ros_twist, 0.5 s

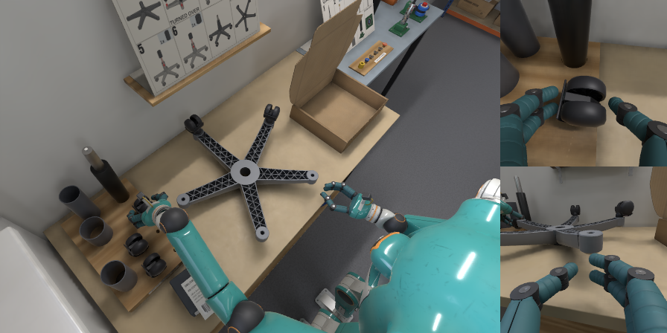R 380 -155 52, 97 22 -8, 22 -98 1, 13, tips 0 -16 146, 12 15 147, -12 14 146. L 771 312 61, 73 6 -68, 7 -100 -1, 62, tips 0 40 146, 12 -39 147, -12 -40 147. Base. Camera 311 385 943, 31 -41 -86, -73 -68 6

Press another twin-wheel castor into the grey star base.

right_twist: {linear: {x: 0.000, y: 0.000, z: 0.001}, angular: {x: 0.00, y: 0.00, z: 0.00}}
right_gripper: {position: 0.013}
right_thumb: {thumb_x: 0.000, thumb_y: 0.000, thumb_z: 0.000}
right_index: {index_x: 0.000, index_y: 0.000, index_z: 0.000}
right_middle: {middle_x: 0.000, middle_y: 0.000, middle_z: 0.000}
left_twist: {linear: {x: 0.000, y: 0.000, z: 0.000}, angular: {x: 0.00, y: 0.00, z: 0.00}}
left_gripper: {position: 0.044}
left_thumb: {thumb_x: 0.000, thumb_y: -0.016, thumb_z: 0.000}
left_index: {index_x: 0.000, index_y: 0.015, index_z: 0.000}
left_middle: {middle_x: 0.000, middle_y: 0.015, middle_z: 0.000}
cmd_vel: {linear: {x: 0.000, y: 0.000}, angular: {z: 0.000}}
